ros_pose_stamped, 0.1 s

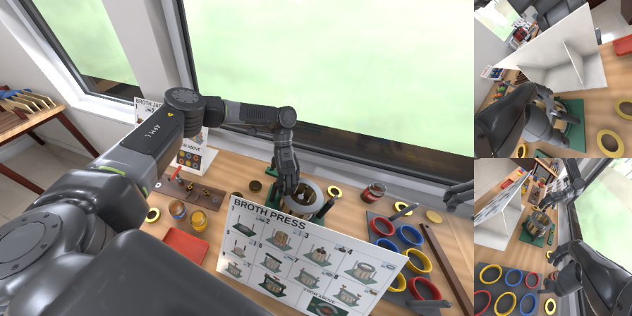R 473 -376 292, 0 0 -100, 21 98 0, 31, tips 15 23 124, 23 69 125, 7 70 125, -10 40 66, -21 39 59. L 445 66 169, 0 0 -100, 81 59 0, 96, tips 15 9 124, 21 -104 125, 4 -105 126, -12 -104 121, -28 -93 107. Base. Head 27 48. Camera 64 34 685, 59 31 -75, 46 -89 0
right_pose: {position: {x: 0.4729, y: -0.3758, z: 0.2922}, orientation: {x: -0.108, y: -0.994, z: -0.002, w: 0.000}}
right_gripper: {position: 0.0312}
right_thumb: {thumb_x: 0.0147, thumb_y: 0.0235, thumb_z: 0.1240}
right_index: {index_x: 0.0235, index_y: 0.0694, index_z: 0.1252}
right_middle: {middle_x: 0.0067, middle_y: 0.0700, middle_z: 0.1248}
right_ring: {ring_x: -0.0098, ring_y: 0.0403, ring_z: 0.0658}
right_little: {little_x: -0.0214, little_y: 0.0389, little_z: 0.0594}
left_pose: {position: {x: 0.4450, y: 0.0655, z: 0.1689}, orientation: {x: 0.452, y: 0.892, z: -0.002, w: 0.001}}
left_gripper: {position: 0.0960}
left_thumb: {thumb_x: 0.0150, thumb_y: 0.0086, thumb_z: 0.1240}
left_index: {index_x: 0.0209, index_y: -0.1036, index_z: 0.1249}
left_middle: {middle_x: 0.0040, middle_y: -0.1046, middle_z: 0.1256}
left_ring: {ring_x: -0.0124, ring_y: -0.1039, ring_z: 0.1214}
left_little: {little_x: -0.0277, little_y: -0.0928, little_z: 0.1071}
base: {forward: 0.0000, left: 0.0000, turn_left: 0.000}
head: {pan: 0.474, tilt: 0.839}

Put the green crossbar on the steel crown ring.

right_pose: {position: {x: 0.4729, y: -0.3756, z: 0.2922}, orientation: {x: -0.108, y: -0.994, z: -0.002, w: 0.000}}
right_gripper: {position: 0.0307}
right_thumb: {thumb_x: 0.0149, thumb_y: 0.0235, thumb_z: 0.1239}
right_index: {index_x: 0.0234, index_y: 0.0691, index_z: 0.1253}
right_little: {little_x: -0.0209, little_y: 0.0389, little_z: 0.0592}
left_pose: {position: {x: 0.4557, y: 0.0626, z: 0.1780}, orientation: {x: 0.375, y: 0.927, z: 0.001, w: -0.003}}
left_gripper: {position: 0.0734}
left_thumb: {thumb_x: 0.0150, thumb_y: -0.0052, thumb_z: 0.1243}
left_index: {index_x: 0.0209, index_y: -0.0910, index_z: 0.1255}
left_middle: {middle_x: 0.0040, middle_y: -0.0931, middle_z: 0.1256}
left_ring: {ring_x: -0.0124, ring_y: -0.0911, ring_z: 0.1214}
left_little: {little_x: -0.0278, little_y: -0.0921, little_z: 0.1081}
base: {forward: 0.0001, left: 0.0001, turn_left: 0.000}
